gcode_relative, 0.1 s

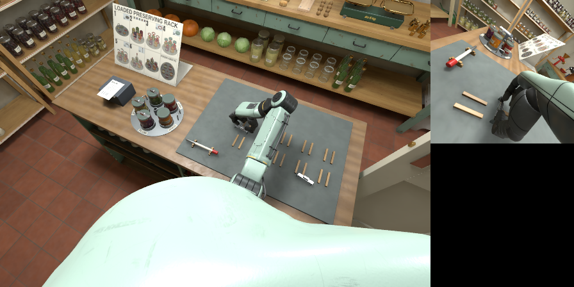R 561 -287 35, 1 1 -100, 79 61 2, 15, tips 22 32 128, 23 80 130, 8 52 89, -13 48 79. Head -17 60. Camera 94 -19 796, 48 -14 -87, -29 -96 0

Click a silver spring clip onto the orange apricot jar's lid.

G91 G1 X0.0 Y0.0 Z-2.3 A0.0 B0.0 C0.0 S16.6
M100 (thumb) 0.1 -1.4 1.2
M100 (index) 0.3 0.9 1.2
